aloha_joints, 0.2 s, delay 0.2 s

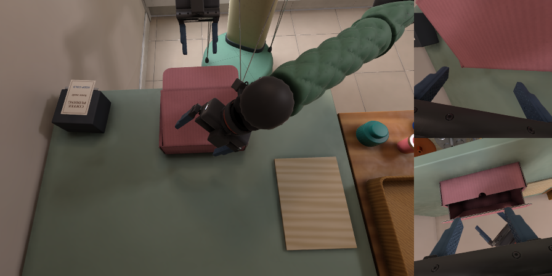R joints 0 2 -27 121 0 -63 2, 668 40 146, 76 36 -55, -43 90 0, 70. L joints 38 28 -37 85 63 -72 27, 898 141 128, 25 -53 -81, 10 85 -52, 110. Torso joints 901. Base. Camera 1041 234 624, -29 -15 -95, -40 92 -2
[0.669, 0.482, -0.645, 1.478, 1.099, -1.264, 0.479, 1.00, -0.002, 0.037, -0.467, 2.107, -0.006, -1.093, 0.042, 0.64, 0.901, 0.000, 0.000, 0.000]

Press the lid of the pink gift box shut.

[0.640, 0.478, -0.667, 1.464, 1.094, -1.221, 0.458, 1.00, 0.048, 0.009, -0.466, 2.047, -0.013, -1.106, 0.046, 0.64, 0.901, 0.000, 0.000, 0.000]
